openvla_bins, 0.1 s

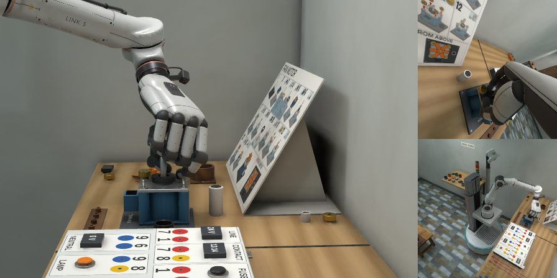R -72 74 1250, -18 98 1, 68 13 -72, 9, tips 24 45 155, 25 89 157, 9 61 105, -14 57 93, -30 56 84. Base. Camera 390, 0 -98 -19

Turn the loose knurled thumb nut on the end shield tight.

139 127 135 128 128 128 15 128 128 128 128 128 128 128 128 128 128 128 128 128 128 128 128 128 128
